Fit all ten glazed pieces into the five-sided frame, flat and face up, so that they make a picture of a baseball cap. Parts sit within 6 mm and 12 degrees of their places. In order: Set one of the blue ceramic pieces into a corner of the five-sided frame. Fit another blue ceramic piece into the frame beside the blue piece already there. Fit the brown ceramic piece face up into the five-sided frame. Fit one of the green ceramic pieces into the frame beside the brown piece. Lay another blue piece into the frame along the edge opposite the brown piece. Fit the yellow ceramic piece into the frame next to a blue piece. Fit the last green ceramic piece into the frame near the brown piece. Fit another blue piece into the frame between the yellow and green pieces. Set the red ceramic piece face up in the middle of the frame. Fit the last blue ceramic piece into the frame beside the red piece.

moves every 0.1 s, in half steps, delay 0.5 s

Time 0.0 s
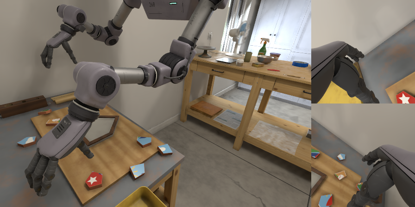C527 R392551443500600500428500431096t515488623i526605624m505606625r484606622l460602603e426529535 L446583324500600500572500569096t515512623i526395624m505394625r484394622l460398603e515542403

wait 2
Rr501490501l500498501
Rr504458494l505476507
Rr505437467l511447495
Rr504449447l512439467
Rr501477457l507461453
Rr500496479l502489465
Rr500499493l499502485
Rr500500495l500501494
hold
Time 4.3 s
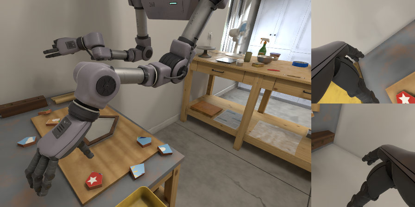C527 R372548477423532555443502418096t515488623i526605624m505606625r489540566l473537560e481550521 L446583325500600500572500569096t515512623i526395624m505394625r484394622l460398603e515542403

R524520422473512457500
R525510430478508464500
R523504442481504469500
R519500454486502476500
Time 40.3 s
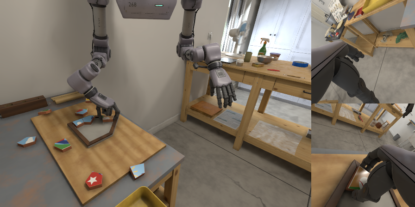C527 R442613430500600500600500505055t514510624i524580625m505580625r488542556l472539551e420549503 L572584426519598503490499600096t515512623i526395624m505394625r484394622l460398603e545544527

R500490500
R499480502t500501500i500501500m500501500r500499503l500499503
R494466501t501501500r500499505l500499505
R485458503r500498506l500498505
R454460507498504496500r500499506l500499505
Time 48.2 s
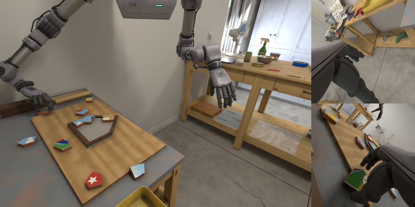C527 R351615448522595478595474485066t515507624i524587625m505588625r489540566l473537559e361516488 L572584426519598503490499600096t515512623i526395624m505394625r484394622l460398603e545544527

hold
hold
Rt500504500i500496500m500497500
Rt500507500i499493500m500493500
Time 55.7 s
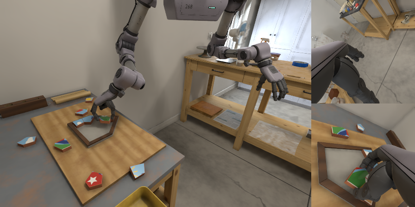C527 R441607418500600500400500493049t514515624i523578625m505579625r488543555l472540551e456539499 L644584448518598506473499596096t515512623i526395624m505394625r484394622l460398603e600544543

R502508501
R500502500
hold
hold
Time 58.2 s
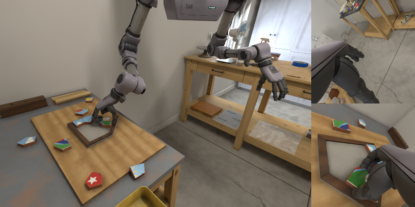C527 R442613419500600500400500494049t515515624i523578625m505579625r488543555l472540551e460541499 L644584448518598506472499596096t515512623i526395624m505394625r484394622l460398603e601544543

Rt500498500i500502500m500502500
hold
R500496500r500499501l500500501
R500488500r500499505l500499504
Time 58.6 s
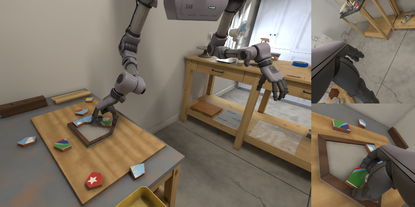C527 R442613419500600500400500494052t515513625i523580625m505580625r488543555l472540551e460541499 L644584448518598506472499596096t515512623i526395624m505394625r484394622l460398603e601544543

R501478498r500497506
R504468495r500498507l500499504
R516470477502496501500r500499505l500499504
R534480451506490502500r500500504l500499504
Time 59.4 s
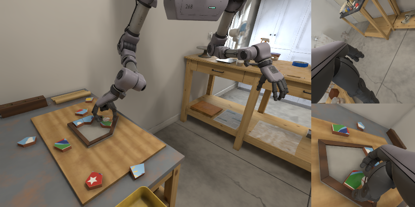C527 R443608418500600500400500494056t515511625i524582625m505582625r489540563l473539555e458540500 L644584448518598506473499596096t515512623i526395624m505394625r484394622l460398603e601544543

R578500393512476507500
R578500393512478507500
R577500398511478509500
R578502396509476508500
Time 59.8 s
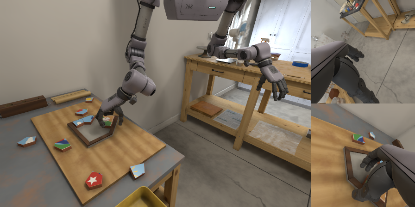C527 R457606399496600509402498479056t515511625i524582625m505582625r489540566l473538559e477550481 L644584448518598506472499596096t515512623i526395624m505394625r484394622l460398603e600544543

R572504404509478508500
R562508416507482508500
R543510443503488505500
R521510473502494501500
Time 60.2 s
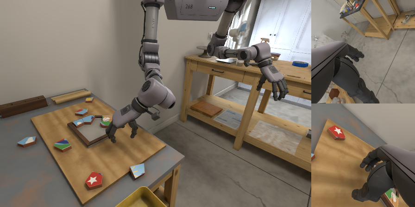C527 R471606379489598516407495464056t515511625i524582625m505582625r489540566l473537559e491551464 L644584448518598506472499596096t515512623i526395624m505394625r484394622l460398603e600544543

R506508492
hold
hold
R499500502500500500500
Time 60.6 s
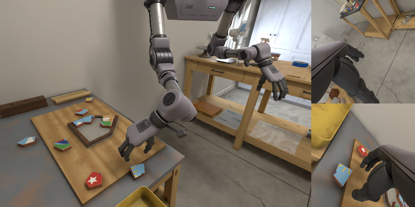C527 R486607359480596520414493450056t515511625i524582625m505582625r489540566l473537559e506544443 L645584448518598506472499596096t515512623i526395624m505394625r484394622l460398603e600544543

hold
R498506496t500498500i500502500m500502500
R498514490
R497520488499500502500
R496528486
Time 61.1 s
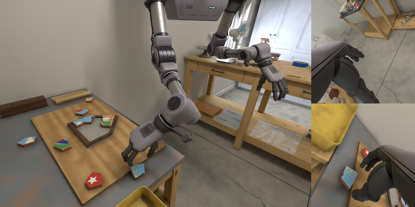C527 R487608357480596520414493449056t515511625i524582625m505582625r489540566l473537559e508541438 L644584448518598506472499596096t515512623i526395624m505394625r484394622l460398603e601544543

R498534490
R499532494
R501524498
R500518500
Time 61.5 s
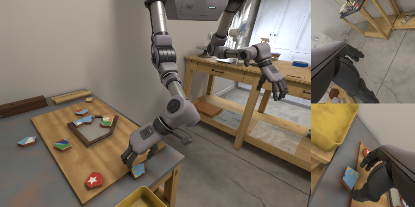C527 R487611355479596520414492449059t515510625i524584625m505584625r489540566l473537559e509540435 L644584448518598506473499596096t515512623i526395624m505394625r484394622l460398603e601544543

R500510500
hold
hold
R500500500t500502500i500498500m500498500
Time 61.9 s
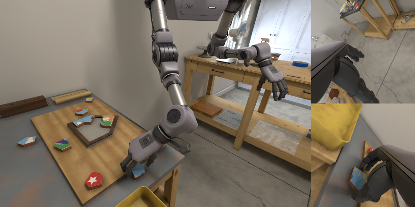C527 R487617354479596520414492449059t515509625i524584625m505584625r489540566l473537559e509537431 L644584448518598506473499596096t515512623i526395624m505394625r484394622l460398603e601544543

Rt500505500i499495500m500495500
Rt500509500i499491500m500492500
Rt500511500i499489500m500490500
Rt500511500i499490500m500489500
Rt500502500i500499500m500499500
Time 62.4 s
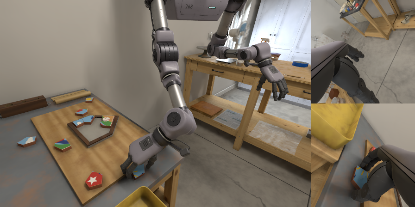C527 R487618354479596520414492449059t515510625i524584625m505584625r489540566l473537559e510535429 L644584448518598506472499596096t515512623i526395624m505394625r484394622l460398603e601544543

Rt501507499i500499500m500499499r500500498l500500499
Rt502512497i500498499m500498498r500500497l500500497
Rt501511498i500496499m500496498
R500496500t501512498i499492499m500492499r500500497
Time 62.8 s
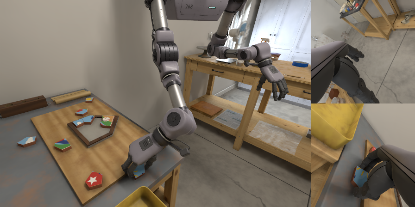C527 R487618354479596520414492449043t515517625i523575625m505576625r489540566l473537559e510535429 L644584448518598506472499596096t515512623i526395624m505394625r484394622l460398603e601544543

R500492500m500492499r500500497l500500498
R500484500l500500498
R500476500r500500497l500500498
R497462500500496500500l500501498
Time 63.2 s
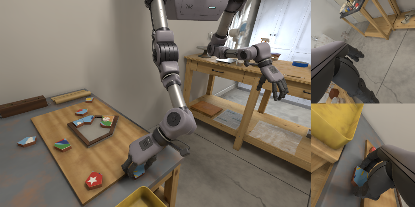C527 R487618354479596520414492449042t515519624i523576625m505577625r489540563l473538557e510535429 L644584448518598506472499596096t515512623i526395624m505394625r484394622l460398603e601544543

R491454505500492500500
R472456522498478499500r500501498l500501498
R454462538497460495500
R430474559496440492500
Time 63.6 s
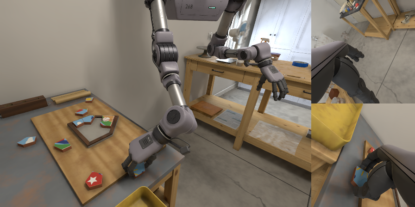C527 R487616354479596520414492449042t515518624i523574626m505575625r489540561l473538555e509537430 L644584448518598506472499596096t515512623i526395624m505394625r484394622l460398603e601544543

R411486570495424491500r500501498l500501499
R402494575494414488500
R400496576497412488500
R406496573500414487500
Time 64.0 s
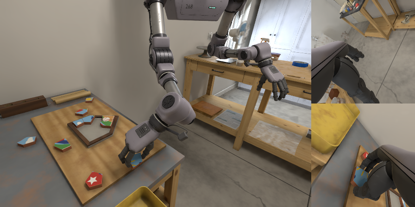C527 R483607357478596516421493439042t515518624i523574626m505575625r488541558l473539553e506543440 L645584448518598506472499596096t515512623i526395624m505394625r484394622l460398603e601544543

R408498570501416486500
R415498565504424485500
R423496554504434488500
R438498542505446491500
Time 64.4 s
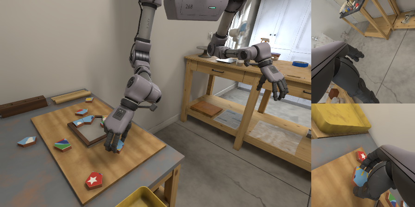C527 R464604372481598502467495406042t515518624i523574626m505575625r488542556l472539551e479550471 L644584448518598506473499596096t515512623i526395624m505394625r484394622l460398603e601544543

R444498535505456494500
R453498529505466494500
R460498524504470495500
R460504524505470497500
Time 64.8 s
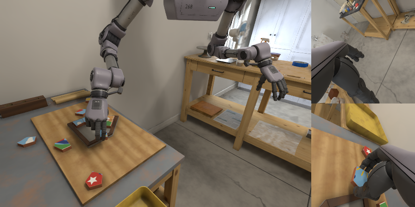C527 R446604386490599495525498403042t515518624i523574626m505575625r488542556l472540551e438529487 L644584448518598506473499596096t515512623i526395624m505394625r484394622l460398603e601544543

R457508525507468498500
R458514523505466497500
R462520521503468497500
R473520517503478497500
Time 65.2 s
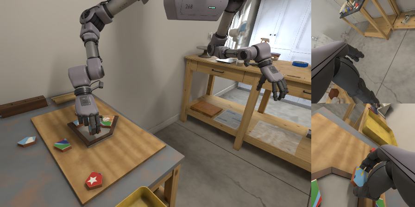C527 R435604395497600496556498417042t515518624i523574626m505575625r488542556l472540551e419504478 L644584448518598506473499596096t515512623i526395624m505394625r484394622l460398603e601544543

R484518510503486500500
hold
R497504500
hold
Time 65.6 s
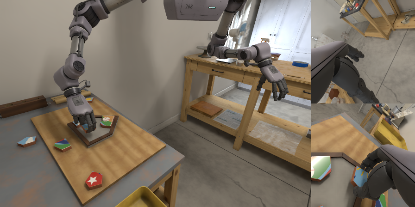C527 R427607400500600499575499433042t515518624i523574626m505575625r488542556l472540551e418503472 L644584448518598506473499596096t515512623i526395624m505394625r484394622l460398603e601544543

R500500500
hold
R500500500500502500500
R503500500500504500500
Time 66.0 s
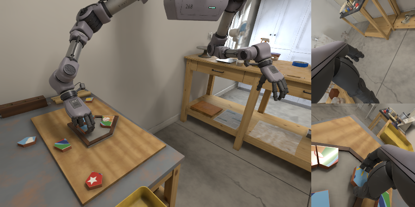C527 R425610402500600500579500438042t515518624i523574626m505575625r488542556l472540551e420506472 L645584448518598506472499596096t515512623i526395624m505394625r484394622l460398603e601544543

R503502500
R500506500
R500510500
R500510500
R500508500
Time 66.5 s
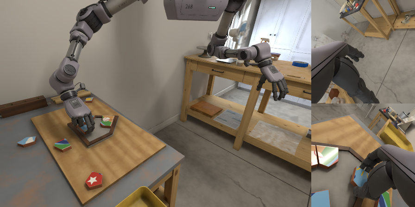C527 R425610402500600500578500437042t515518624i523574626m505575625r488542556l472540551e420506472 L644584448518598506472499596096t515512623i526395624m505394625r484394622l460398603e601544543

R500508500t500512498i500494499r500501500l500501499
R500510500
R500510500
R498506499
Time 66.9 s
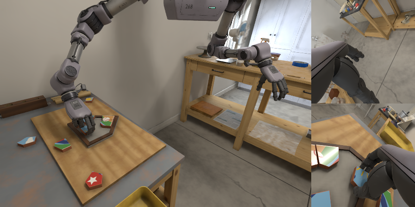C527 R425611402500600500577500437042t515518624i523574626m505575625r488542556l472540551e421508472 L644584448518598506473499596096t515512623i526395624m505394625r484394622l460398603e601544543

R496502499500502500500
hold
R498500499500502500500
R500500500
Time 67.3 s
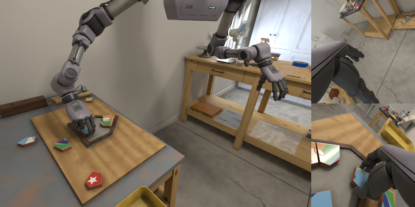C527 R425613402500600500578500437042t514518624i523574626m505575626r488543556l472540551e422510472 L644584448518598506473499596096t515512623i526395624m505394625r484394622l460398603e601544543

hold
Rt501511498m500494498
Rt500505499i500498499m500497499
Rt500499500i500501500m500501500
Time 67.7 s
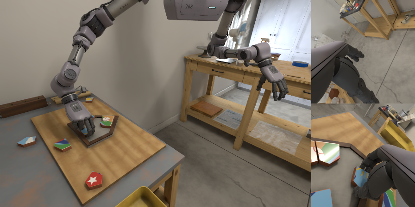C527 R425614402500600500577500436042t514518624i523574626m505575626r488543556l472540551e423511472 L644584448518598506472499596096t515512623i526395624m505394625r484394622l460398603e601544543

hold
Ri500501500m500501500
Rt500499500i500501500m500501500
Rt500498500i500502500m500502500
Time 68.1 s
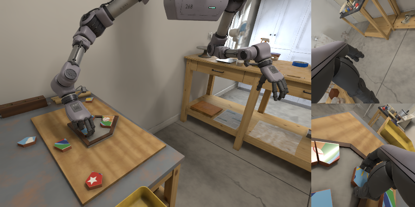C527 R425614402500600500577500436042t514518624i523574626m505575625r488543556l472540551e423511472 L644584448518598506472499596096t515512623i526395624m505394625r484394622l460398603e601544543

Ri500502500m500502500
Ri500502500r500499501l500500501
R500494500t501500500r500499505l500499504
R500484500t501501500r500499505l501497505
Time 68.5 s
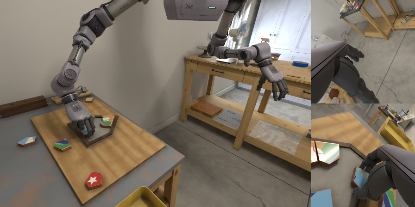C527 R425614402500600500577500436046t514516624i523576625m505577626r488543556l472540551e423511472 L644584448518598506473499596096t515512623i526395624m505394625r484394622l460398603e601544543

R497474497m500499500r500499505l501498506
R493464492500504500500r500499505l500499505
R478470477500514500500r500499505
R458482456501526498500l500500502
R455494451501530498500r500499502
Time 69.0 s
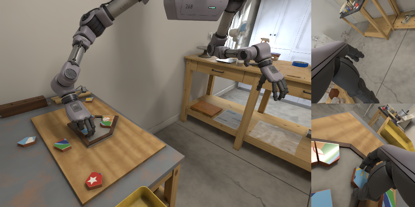C527 R425614402500600500577500436049t514514624i523578625m505579626r488542557l472540552e423511472 L645584448518598506473499596096t515512623i526395624m505394625r484394622l460398603e601544543

R464502461500524500500
R478504480499514502500
hold
R498500499
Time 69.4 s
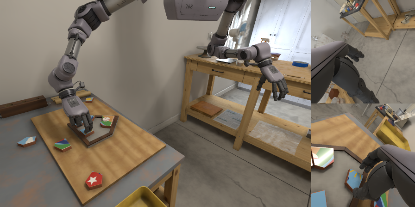C527 R422607400500600500574500432048t515515624i523578625m505578626r489541564l473538558e419504471 L644584448518598506473499596096t515512623i526395624m505394625r484394622l460398603e601544543

R500500500500500500500
hold
B499500495
B497503484
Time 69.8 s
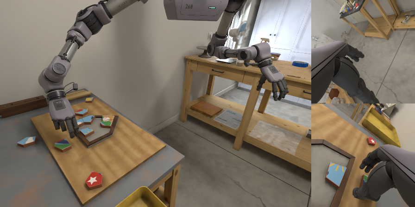C527 R415607391500600500561500421048t515515624i523578625m505578626r489540566l473538559e421508467 L645584448518598506473499596096t515512623i526395624m505394625r484394622l460398603e601544543

B494506469
B492510455
B490512444
B489514435
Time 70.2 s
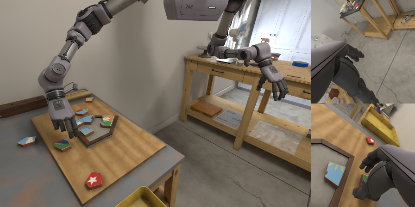C527 R414607391500600500560500420048t515515624i523578625m505578626r489540566l473538559e421508467 L644584448518598506473499596096t515512623i526395624m505394625r484394622l460398603e601544543

B488515429
B487516427
B487515428
B488514431
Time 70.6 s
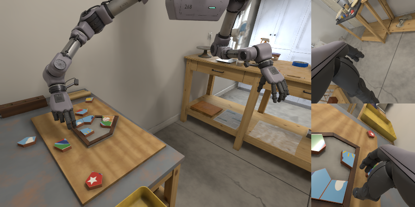C527 R406607409500600500552500414048t515515624i523578625m505578626r489540566l473538559e421508481 L640584442519598504483499599096t515512623i526395624m505394625r484394622l460398603e606544541

B490513439
B491511450
B493508461
B496505475
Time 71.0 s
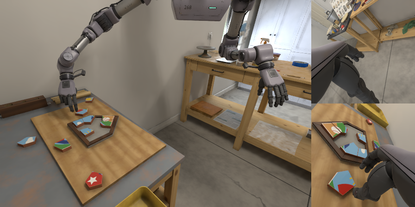C527 R395607448500600500532500405048t515515624i523578625m505578626r489540566l473538559e424508514 L631584430519598500504499600096t515512623i526395624m505394625r484394622l460398603e617544535

hold
hold
hold
R500500500
